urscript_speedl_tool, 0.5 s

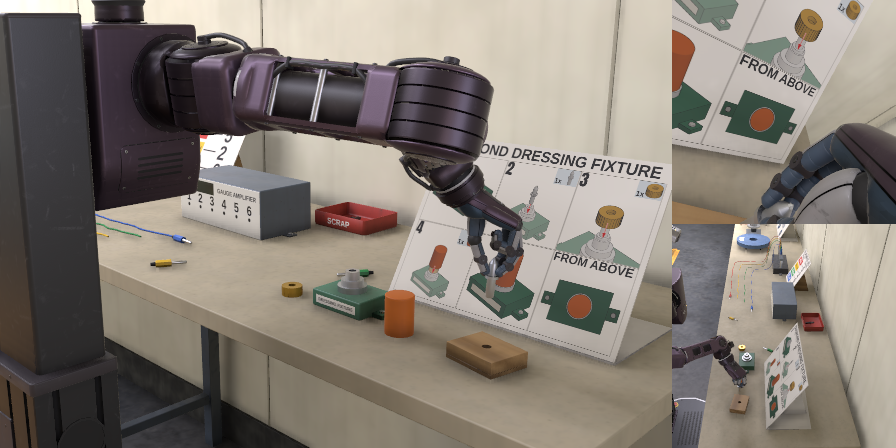R 214 331 1049, 0 100 0, 99 0 17, 4, tips 13 31 104, 20 48 105, 5 48 105, -9 35 49, -18 35 44. Base. Camera 1322, 0 25 97, 100 0 0

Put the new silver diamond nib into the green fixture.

speedl(in_tool([0.051, -0.030, 0.000, 0.00, 0.00, -0.11]), a=5)
rq_move(255)
set_thumb([0.000, 0.000, 0.000])
set_index([0.000, 0.000, 0.000])
set_middle([0.000, 0.000, 0.000])
set_ring([0.000, 0.000, 0.000])
set_little([0.000, 0.000, 0.000])
set_base([0.000, 0.000, 0.000])
